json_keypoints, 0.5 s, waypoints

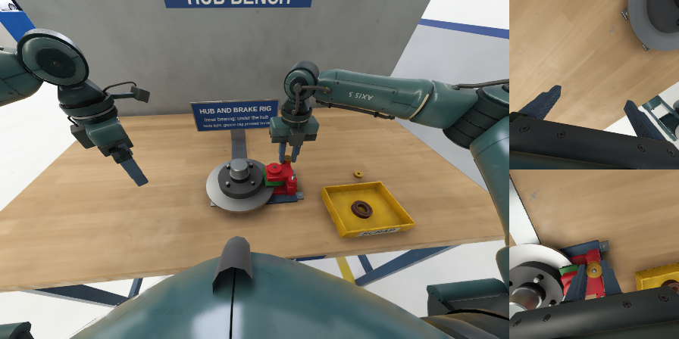R 465 -135 83, 0 0 -100, 0 -100 0, 25. L 410 246 142, 0 0 -100, -81 -58 0, 110. Base. Head -5 46. Camera 109 -7 413, 69 -6 -72, -9 -100 0
{"right": {"points": [465.0, -134.2, 203.3, 465.4, -112.2, 83.3, 465.3, -157.0, 83.4]}, "left": {"points": [410.6, 245.6, 261.8, 357.5, 207.7, 142.0, 462.7, 283.4, 141.6]}, "base": [0.0, 0.0, 0.000], "head": [-0.089, 0.803]}

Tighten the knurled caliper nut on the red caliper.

{"right": {"points": [464.4, -133.9, 203.4, 461.2, -117.8, 83.3, 468.0, -150.7, 83.4]}, "left": {"points": [410.8, 245.5, 262.4, 357.6, 207.6, 142.7, 462.9, 283.3, 142.2]}, "base": [0.0, -0.2, 0.000]}
